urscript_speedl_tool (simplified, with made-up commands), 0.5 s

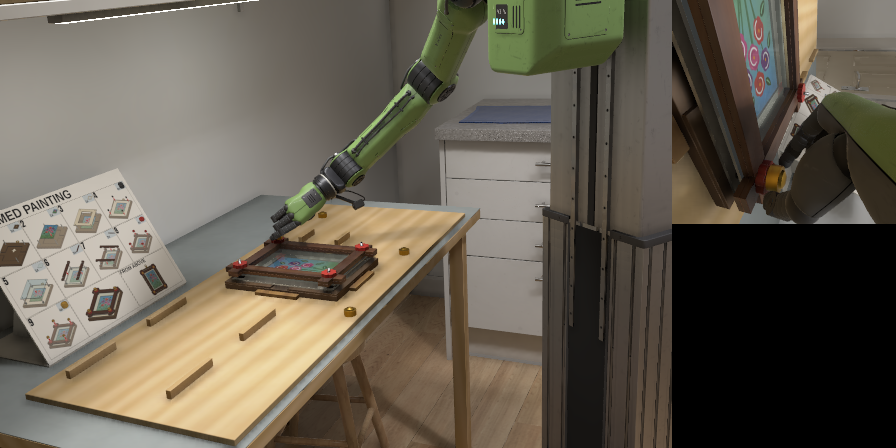R -177 570 1766, -73 62 30, -38 0 -93, 15, tips 16 26 124, 15 68 125, 6 43 74, -10 40 66. Base. Camera 648, -2 30 95, 100 7 0

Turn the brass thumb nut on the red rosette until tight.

speedl(in_tool([0.000, 0.000, 0.000, 0.06, 0.07, 0.05]), a=5)
rq_move(235)
set_thumb([-0.002, 0.007, 0.000])
set_index([0.000, -0.011, 0.001])
set_middle([0.000, 0.000, 0.000])
set_ring([0.000, 0.000, 0.000])
set_base([0.000, 0.000, 0.000])
